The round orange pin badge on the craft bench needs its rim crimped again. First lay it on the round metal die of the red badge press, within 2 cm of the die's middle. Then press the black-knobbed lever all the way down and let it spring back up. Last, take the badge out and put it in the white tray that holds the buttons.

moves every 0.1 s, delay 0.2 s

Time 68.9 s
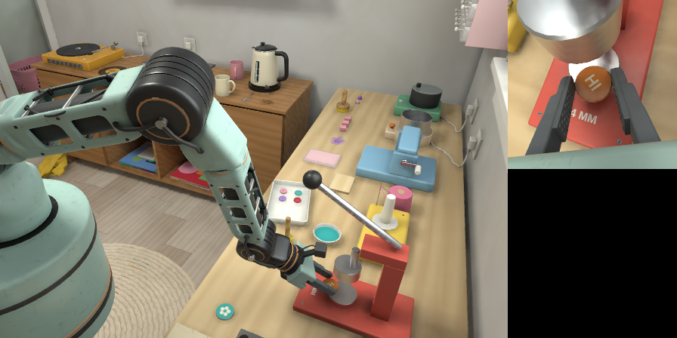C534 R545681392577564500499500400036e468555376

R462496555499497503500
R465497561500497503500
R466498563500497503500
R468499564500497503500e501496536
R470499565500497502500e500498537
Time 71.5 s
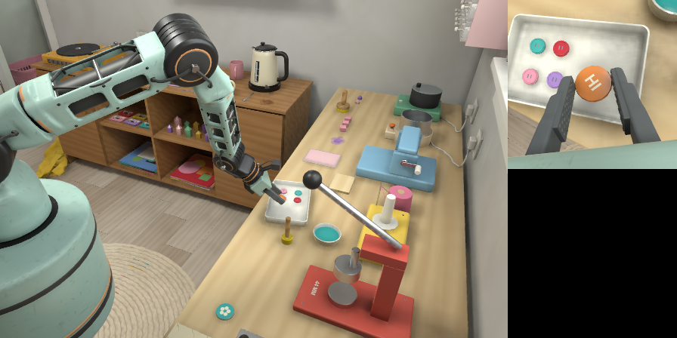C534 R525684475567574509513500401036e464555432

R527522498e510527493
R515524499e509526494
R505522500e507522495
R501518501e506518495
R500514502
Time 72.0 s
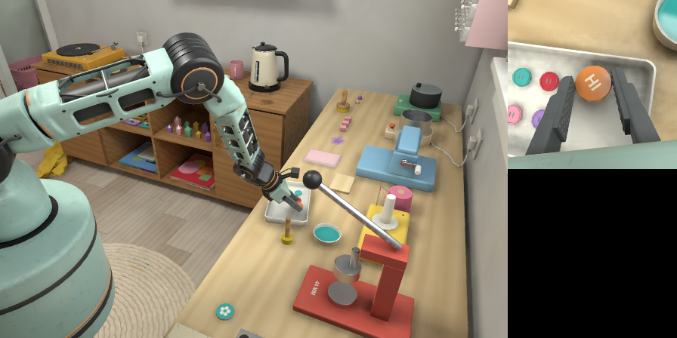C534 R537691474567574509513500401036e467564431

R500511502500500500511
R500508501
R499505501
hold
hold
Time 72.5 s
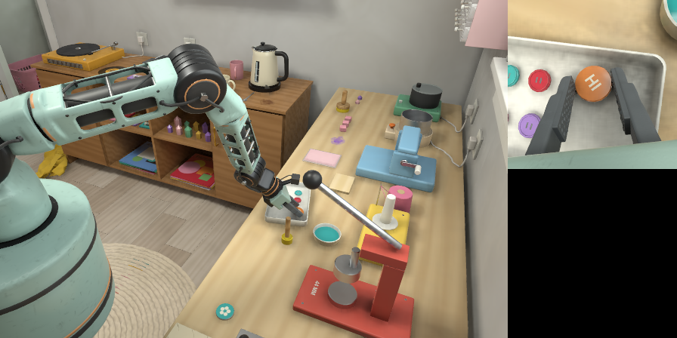C534 R537695474567574509513500401042e468569432

hold
R499493501
R498484501499500500533
R494470500
R489460500499500501500
R481452499e490452488
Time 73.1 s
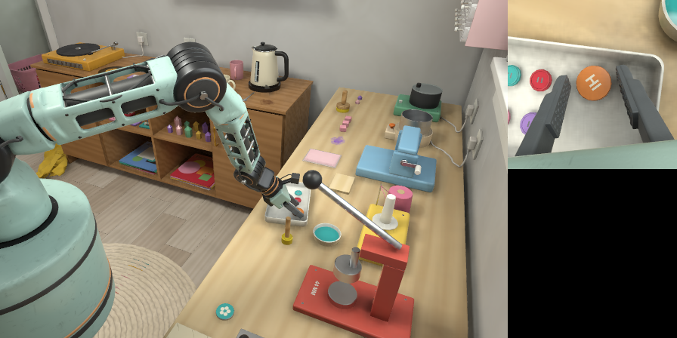C534 R537694473567574509513500401047e468568432

R475450498500500502500
R472452497500500502500
R473456497500500502500
R478466499499500502500
R484476500
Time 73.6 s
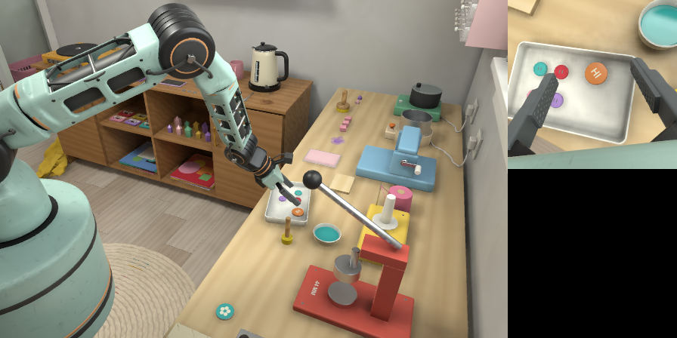C534 R530675472566575509513500401080e462548429

R491488501
R496495501
hold
hold
hold
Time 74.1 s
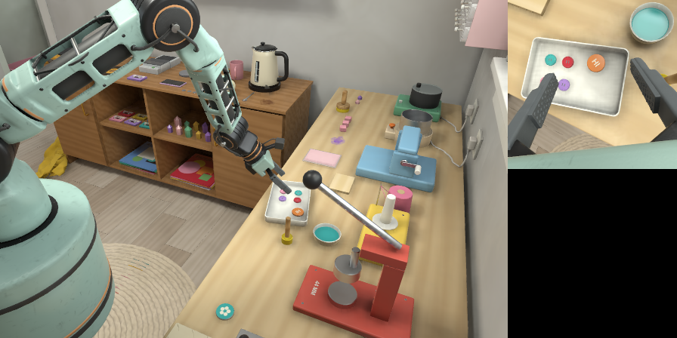C534 R523665472564576508513500401080e457537429

hold
hold
hold
hold
hold
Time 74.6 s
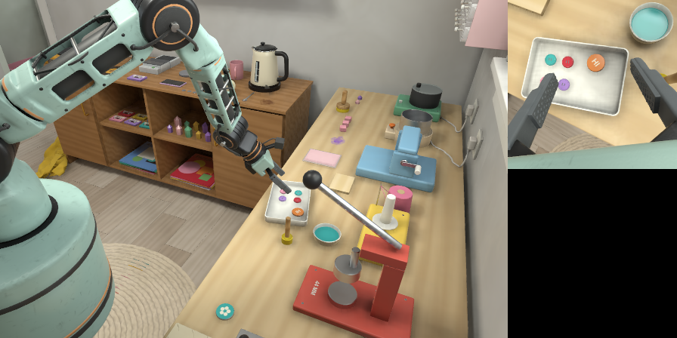C534 R523665472564576508513500401080e457537429

hold
hold
hold
hold
hold
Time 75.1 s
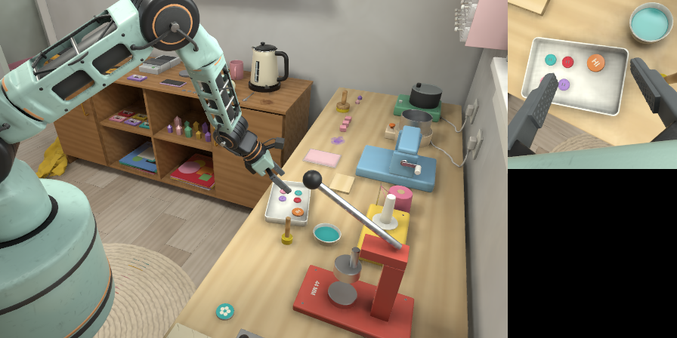C534 R523665472564576508513500401080e457537429

done
